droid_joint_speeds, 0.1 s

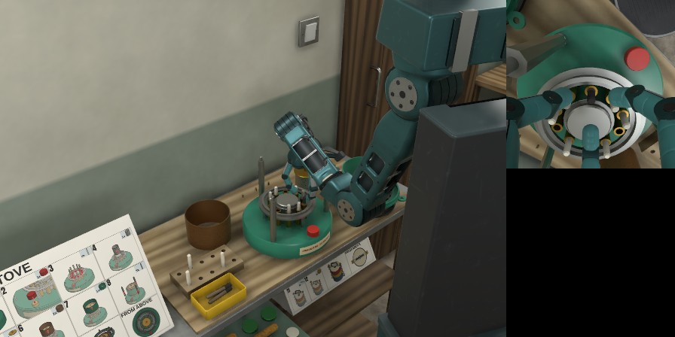R joints -22 14 104 -41 -104 -117, 458 73 167, 1 -1 -100, -54 84 -1, 42, tips 0 -29 152, 25 15 152, -25 14 152. Torso joints 813. Base. Camera -667 501 1008, 82 -20 -54, -26 -97 -3

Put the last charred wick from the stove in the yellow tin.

[0.02, -0.03, -0.17, 0.08, 0.12, 0.12, 0.82, 0.000, 0.051, 0.000, -0.041, -0.025, 0.000, 0.041, -0.026, 0.000, 0.000, 0.000, 0.000, 0.00]
